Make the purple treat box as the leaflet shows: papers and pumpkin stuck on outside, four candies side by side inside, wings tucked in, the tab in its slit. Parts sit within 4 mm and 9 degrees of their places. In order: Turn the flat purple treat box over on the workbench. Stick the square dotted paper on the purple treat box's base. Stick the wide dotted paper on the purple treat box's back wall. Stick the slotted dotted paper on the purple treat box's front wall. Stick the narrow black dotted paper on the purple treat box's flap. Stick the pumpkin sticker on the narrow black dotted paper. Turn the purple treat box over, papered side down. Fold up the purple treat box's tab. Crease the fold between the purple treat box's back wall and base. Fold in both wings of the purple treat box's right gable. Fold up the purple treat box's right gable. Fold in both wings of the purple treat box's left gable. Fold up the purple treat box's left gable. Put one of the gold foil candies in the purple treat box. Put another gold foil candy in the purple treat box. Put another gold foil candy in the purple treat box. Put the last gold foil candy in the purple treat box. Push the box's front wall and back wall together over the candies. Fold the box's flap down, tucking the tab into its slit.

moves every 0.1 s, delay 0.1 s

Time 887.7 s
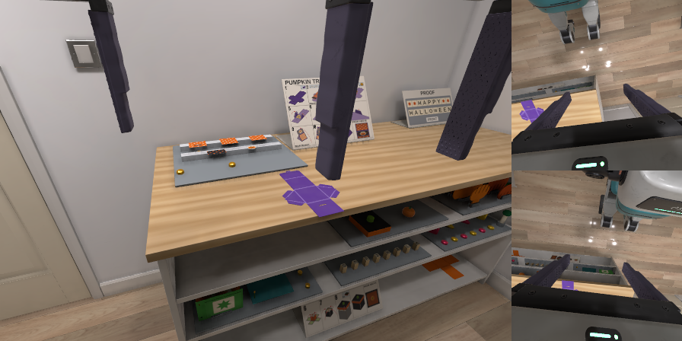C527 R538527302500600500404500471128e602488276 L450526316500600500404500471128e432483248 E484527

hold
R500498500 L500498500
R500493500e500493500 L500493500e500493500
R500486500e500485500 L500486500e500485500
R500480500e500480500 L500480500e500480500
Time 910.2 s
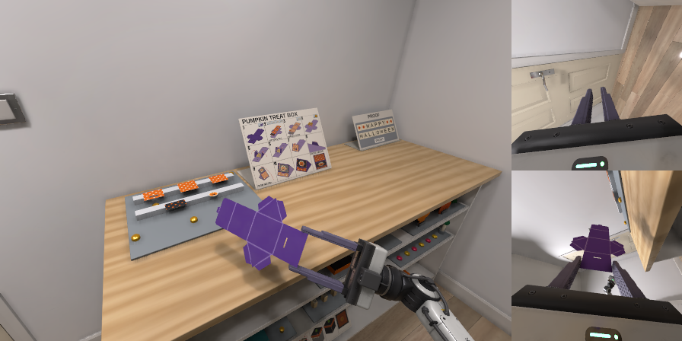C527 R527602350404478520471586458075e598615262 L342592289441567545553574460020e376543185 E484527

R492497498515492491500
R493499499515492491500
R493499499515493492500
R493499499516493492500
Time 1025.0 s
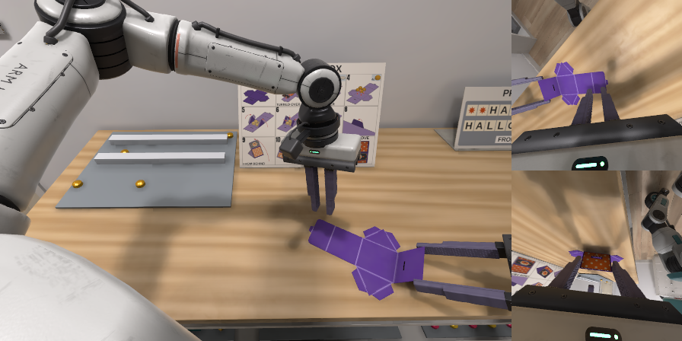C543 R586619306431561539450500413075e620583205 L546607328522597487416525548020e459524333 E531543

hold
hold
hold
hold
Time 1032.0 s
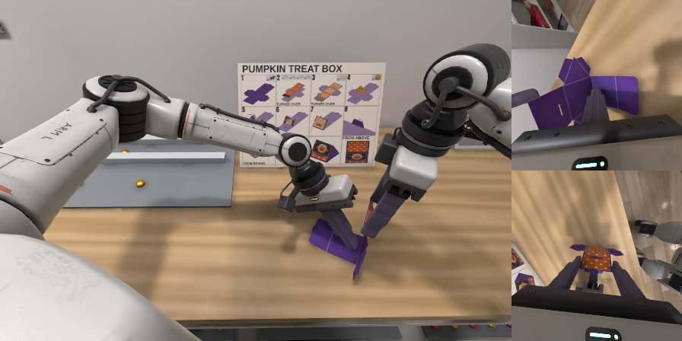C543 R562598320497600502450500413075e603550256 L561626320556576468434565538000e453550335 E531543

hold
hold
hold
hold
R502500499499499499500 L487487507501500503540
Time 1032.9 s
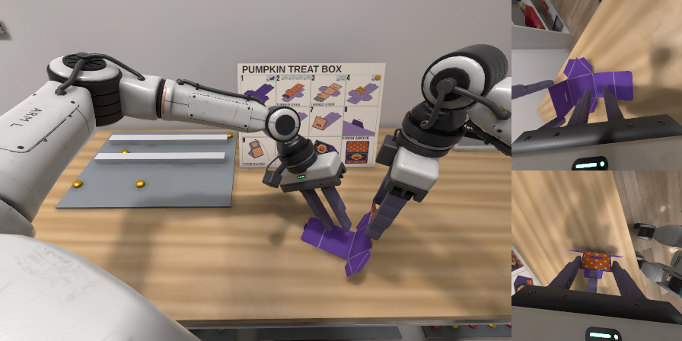C543 R564598318499600501450500413075e604547256 L549613328551581472429558541048e443540335 E531543

R532524481 L496480514505500510540
R531532482 L503484513505501511500
R522534488 L502485514505501511500
R512531493 L501485514506500510500e522478497
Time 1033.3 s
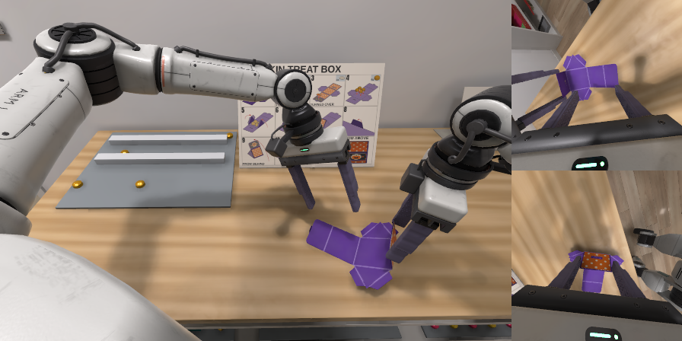C543 R575609312499600500450500413075e611552248 L548606333539589477423546544088e447533335 E531543

R506525496 L502485514506500510500
R503515498 L502484513506500510500
R501505499501500501500 L503486512506500510500
R502501499504500506500 L507494506505500507500
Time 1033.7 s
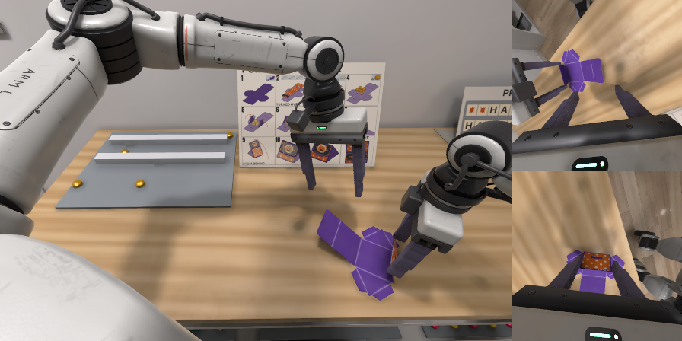C543 R578618310499600500450499413075e613557245 L549599339525596485417529547088e457525333 E531543

R505501498507500512500 L511502498503500505500
R506501497509500515500 L513506494503500505500
R506502496509500516500 L514506494503500504500
R506503496508500515500 L514506494502500504500
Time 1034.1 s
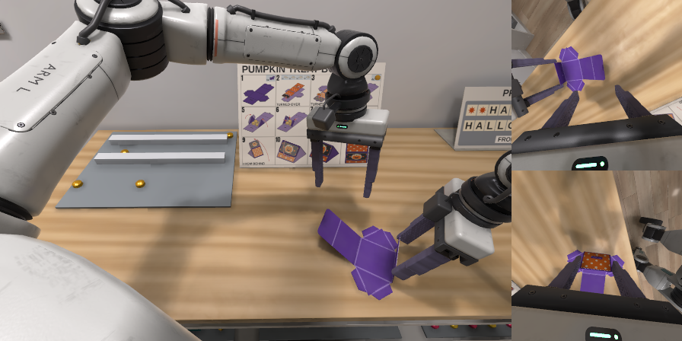C543 R580618309478597513450500413075e621562231 L554599338516598491415519549088e470522331 E531543

R505503496508500515500 L514506494502500504500
R505503496508500515500 L514506494503500504500
R506504496509500515500 L514506495503500504500
R506504497509500514500 L514506495503500504500e524499490
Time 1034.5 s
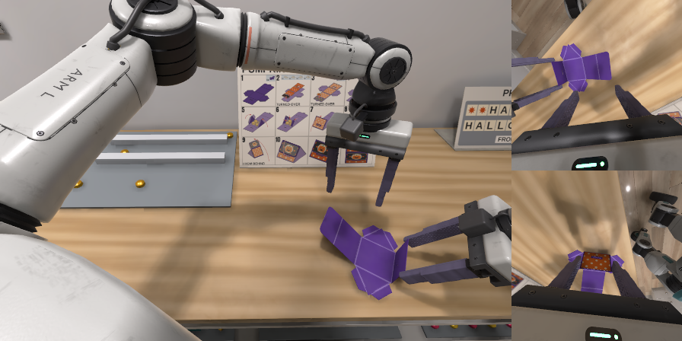C543 R582618308456586525450500413075e625567218 L560602335510599494414512550088e480523328 E531543

R506504497508500514500 L513506494502500504500
R506504497508500514500 L514505494502500504500
R506503497509500514500 L513506494503500504500
R506503496509500514500 L514506494503500504500
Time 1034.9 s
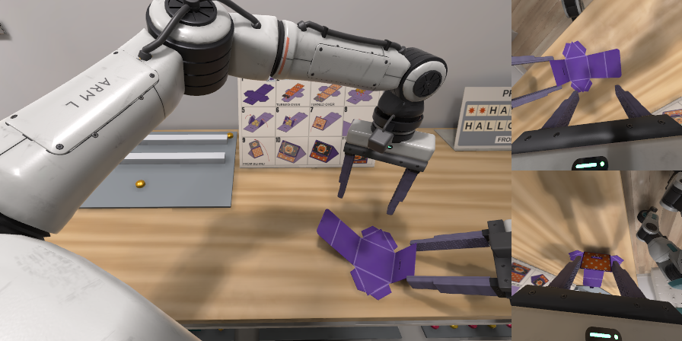C543 R584619307440572534451500413075e626572210 L566604333504600497413505550088e488524324 E531543

R506502497508500514500 L513505495503500504500
R504501499505500509500 L508503497
hold
hold
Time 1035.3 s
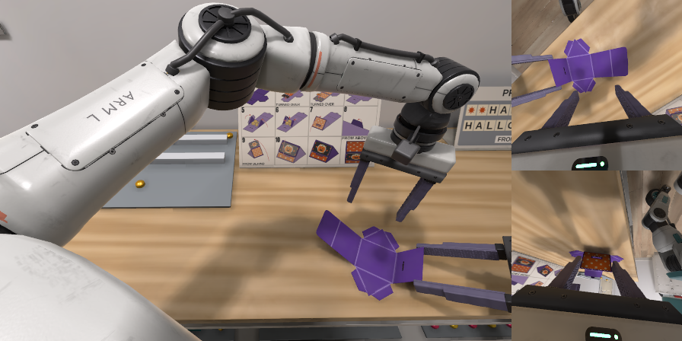C543 R586620306429558540451500413075e624577204 L570606331500600500413500550088e496526319 E531543

hold
hold
R499498498505500497500 L516508489
R498496496510500494500 L529519481
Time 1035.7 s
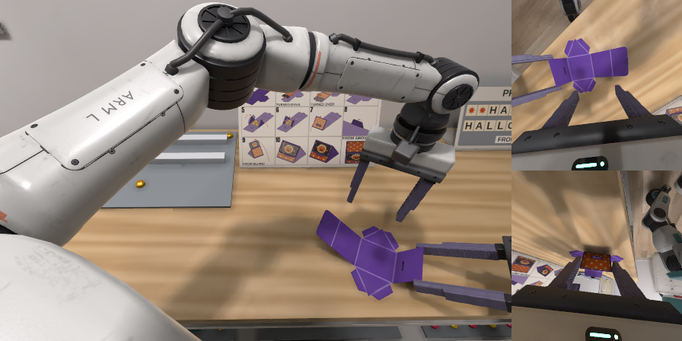C543 R586619306430558541451501413075e624577204 L570606331500600500413500550088e496526319 E531543

R498497495512500493500 L526532485
R498497496511500494500 L515538498e520526486
R498498498507500497500 L506531504e511519492
L503519503e506511496
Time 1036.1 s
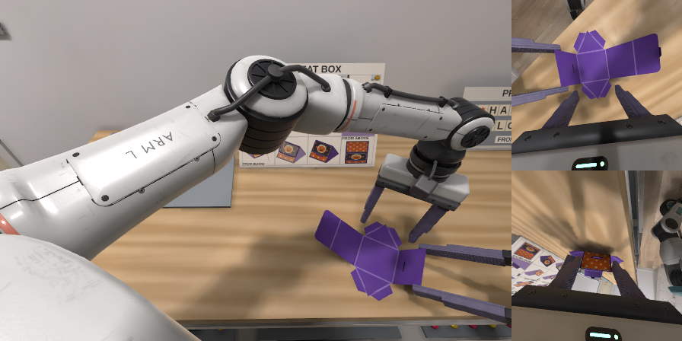C543 R585618304435557551451521415075e625576195 L580621327500600500413500550088e508538311 E531543

R500500500500500500500 L502512503
R500500500 L501511502
L501507501
hold
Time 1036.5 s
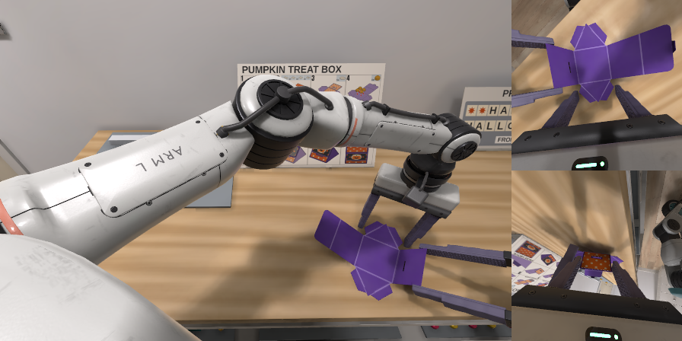C543 R585618304435557551451521415075e625576195 L580626327500600500413500550088e509541310 E531543

hold
hold
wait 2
R500501500
hold
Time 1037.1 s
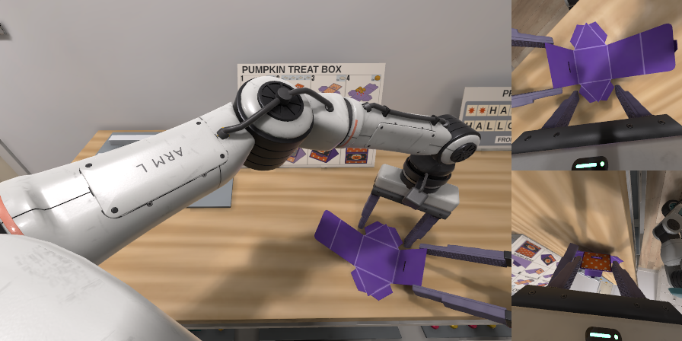C543 R585618304435557551451521415075e625576195 L580626328500600500413500550088e509541310 E531543

hold
hold
L500500500500500500492
hold
hold
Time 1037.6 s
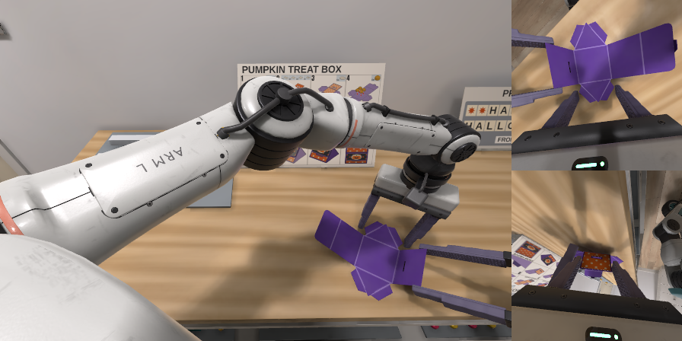C543 R585618304435557551451521415075e625576195 L580626328500600500413500550085e509541310 E531543

L500500500
L500499500
L500497500
L500497499
hold
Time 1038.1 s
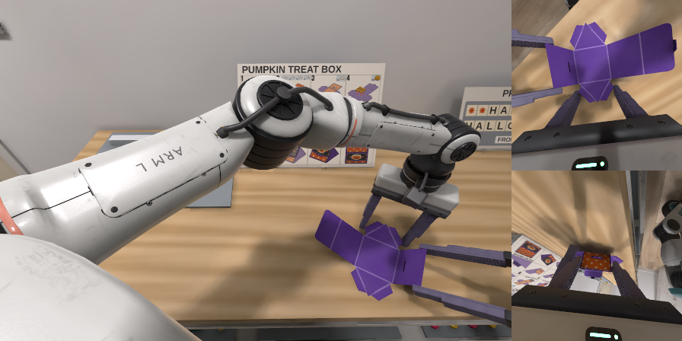C543 R585618304436557551451521415075e625576195 L580625328500600500413500550081e509540310 E531543

hold
hold
L500498500500500500490
L500496499500500500490
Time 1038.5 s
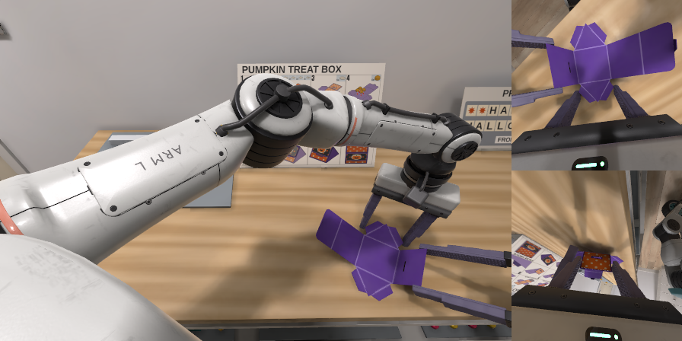C543 R585618304436557551451521415075e625576195 L580625328500600500413500550081e509540310 E531543

L500495499500500500490
L500496499
L500496499499499500490
L500497500499499500490
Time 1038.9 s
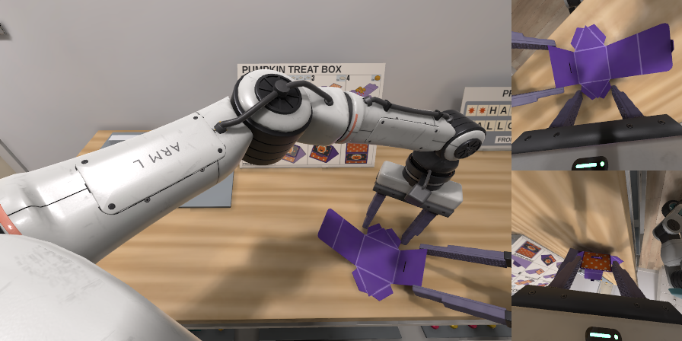C543 R586618304436557551451521415075e625576195 L580623327500600501413500550071e509539311 E531543

L500498500500500500490
L500499500500500500490
L500500500500500500469
L500499501
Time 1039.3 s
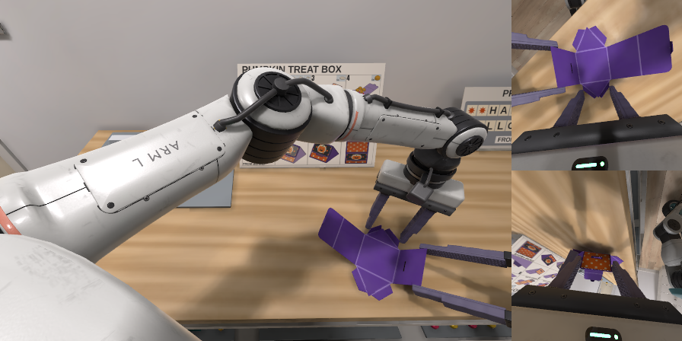C543 R585618304436557551451520415075e625576195 L580622327500600500413500549051e509539311 E531543

L500497500
hold
hold
hold
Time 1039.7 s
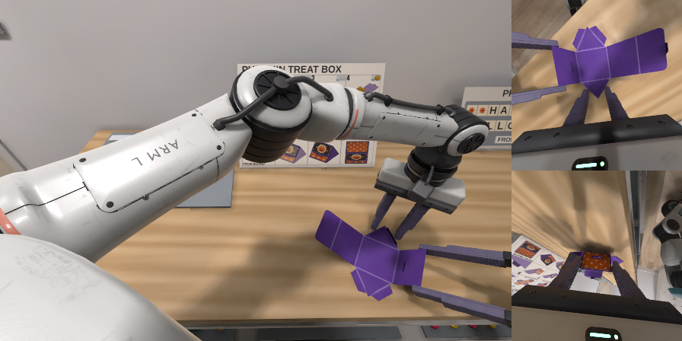C543 R585618304435557551451520415075e625576195 L580621327500600500413500550039e508538311 E531543

R500500500 L500496500
L500492502
L503491506
L506492510
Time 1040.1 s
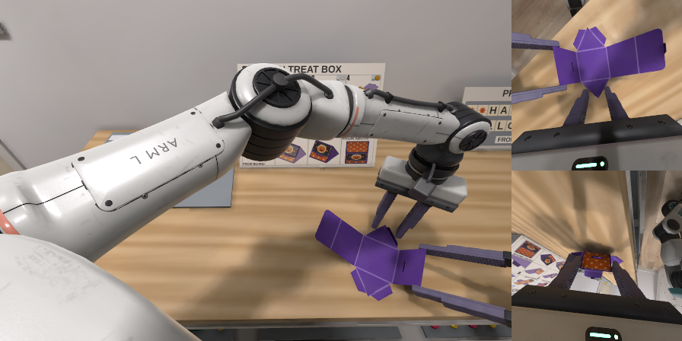C543 R585618304435557551451521415075e625576195 L580620327500600500413500550039e508538311 E531543

L504496506
L501499502
hold
hold
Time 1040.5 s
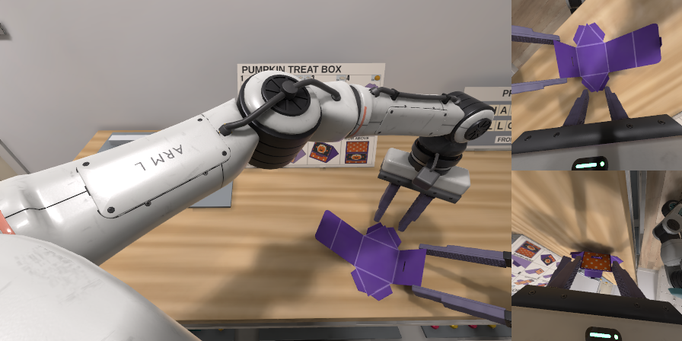C543 R585618304435557551451521415075e625576195 L581618330500600500413500550039e511539308 E531543

L503499504496500493461
L505499506492500485500
L505498508490500482500
L505498506490500483500
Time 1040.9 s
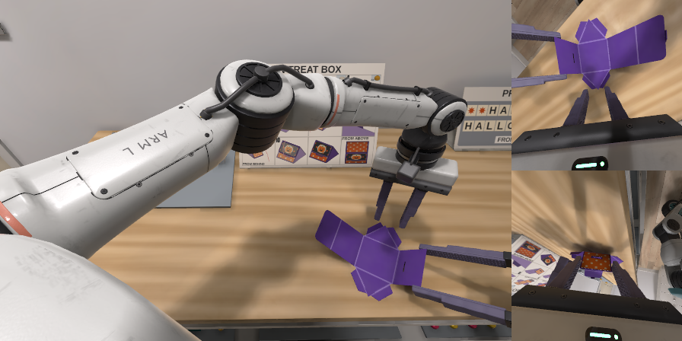C543 R585618304435557551451520415075e625576194 L583617332514599493414515549039e504538315 E531543

L506499505490500483500
L505502506491500484500e474513518
L504514507494500491500e489515505
L504525506498500497500
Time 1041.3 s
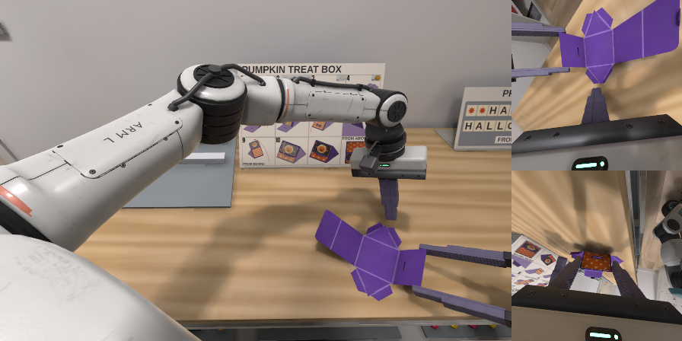C543 R585619304435557551451521415075e625576194 L585620335536591479421542545000e491545325 E531543

L502521501
L499508497
L495491493
R500500500499500500500 L492481488
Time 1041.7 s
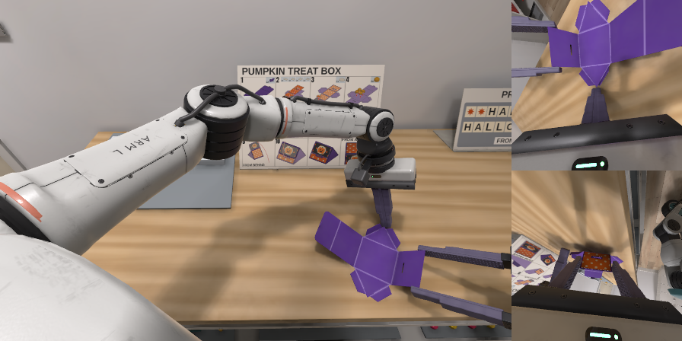C543 R585619304435557551451520415075e625577195 L585625334537591479421542545000e492549324 E531543

R501501501497500502500 L491484484
R502501504494501504500 L490493481
R503502506493501504500 L490501481e488492506
R504501507494501503500e500502507 L489506481e491494504
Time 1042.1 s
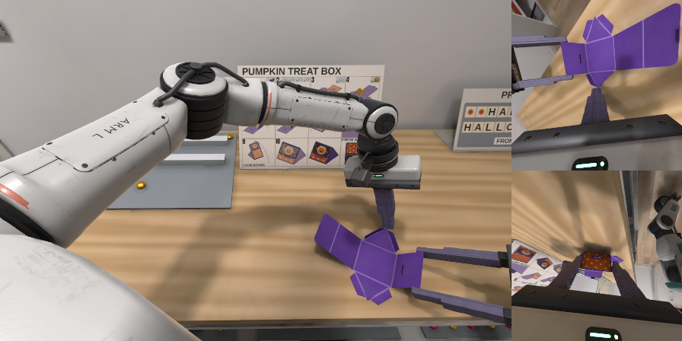C543 R585620304432558544452509413075e624577200 L581619327538590480422543545000e484542329 E531543

R504502505494502503500e500503511 L489509483
R504502504494502503500 L490511485
R501501502496501502500 L493511487
L493511488
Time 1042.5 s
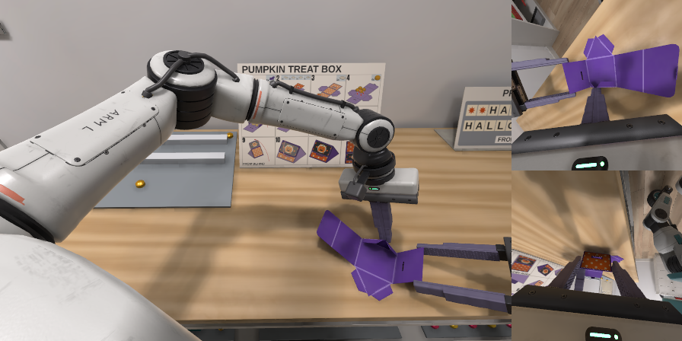C543 R586620306430558540450500413075e624577204 L577622320537591479421542545000e480540330 E531543

L496507492
L499501498
R500500501500500500500 L503490505
L506481511500500501500
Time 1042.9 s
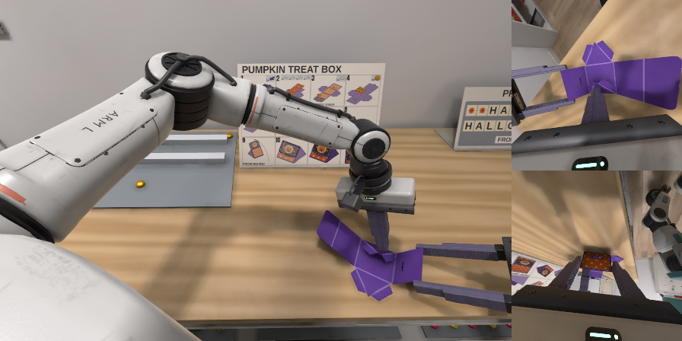C543 R586620306430559540450500413075e624577204 L577622319537591479421542545000e480540330 E531543

R500500500 L505479511502500504500
L503482509504500507500
L502482507505500508500
L502484506505500508500e520484489
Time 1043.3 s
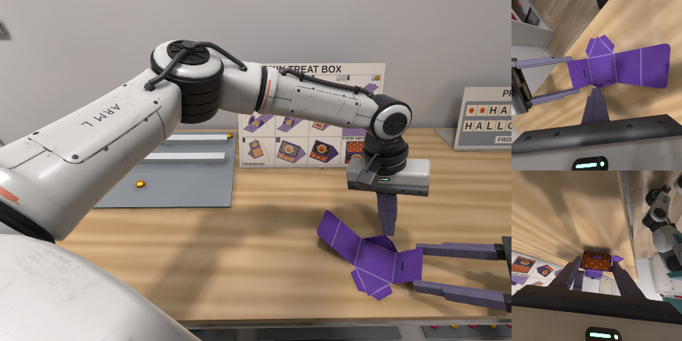C543 R586620306430559540450500413075e624577204 L578614324529594484418533547000e486535327 E531543

L501491504503500506500e515489491
L500497502
hold
hold
